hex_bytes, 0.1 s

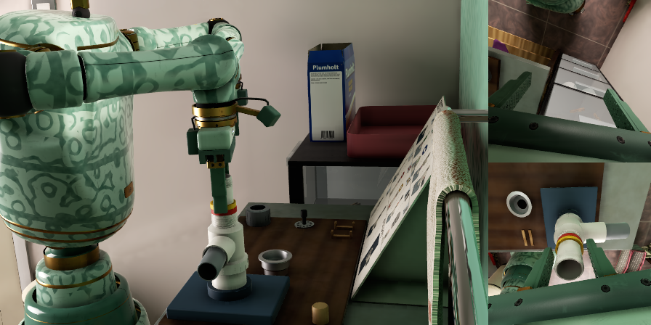R -55 324 988, 0 100 0, -5 0 -100, 50. L -54 360 1588, 0 100 0, 14 0 99, 110. Base. Camera 514, -2 26 97, 100 6 0

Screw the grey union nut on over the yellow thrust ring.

8018007DF8008008008BE800800800800800800000800800800
